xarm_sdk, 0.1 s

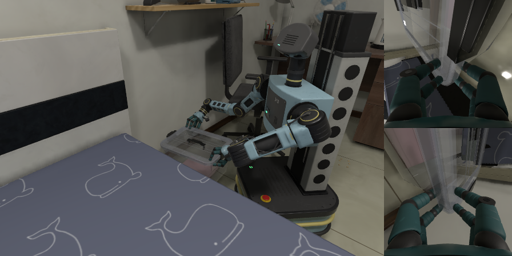R 452 -548 30, 66 46 -60, 48 36 80, 23, tips 19 -20 130, 19 19 130, -19 17 130, -19 -18 131. L 344 -160 31, 71 -29 -65, -58 28 -76, 26, tips 18 22 130, 19 -20 130, -19 -17 130, -19 19 131. Camera 546 945 833, -6 -88 -47, -100 7 0
right.set_servo_cartesian([451.6, -547.6, 30.1, 126.6, 0.7, 125.6])
right.set_gripper_position(175)
right.move_thumb(18.5, -20.3, 129.7)
right.move_index(18.6, 18.9, 130.3)
right.move_middle(-18.6, 17.4, 130.3)
right.move_ring(-18.6, -17.7, 130.6)
left.set_servo_cartesian([344.0, -159.8, 31.0, -130.2, 1.5, -113.7])
left.set_gripper_position(198)
left.move_thumb(18.4, 21.9, 129.9)
left.move_index(18.6, -20.3, 130.5)
left.move_middle(-18.6, -17.4, 130.1)
left.move_ring(-18.6, 19.2, 131.2)

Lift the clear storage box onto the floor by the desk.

right.set_servo_cartesian([451.4, -546.3, 4.4, 126.6, 0.9, 125.1])
right.set_gripper_position(65)
right.move_thumb(18.8, 1.0, 121.3)
right.move_index(17.6, -12.1, 114.3)
right.move_middle(-19.6, -9.6, 117.9)
right.move_ring(-19.6, 18.4, 105.5)
left.set_servo_cartesian([345.3, -159.7, 5.9, -130.4, 2.4, -113.3])
left.set_gripper_position(87)
left.move_thumb(19.1, 2.1, 123.5)
left.move_index(17.6, 16.6, 109.5)
left.move_middle(-19.6, 4.6, 120.7)
left.move_ring(-19.6, -18.8, 105.7)
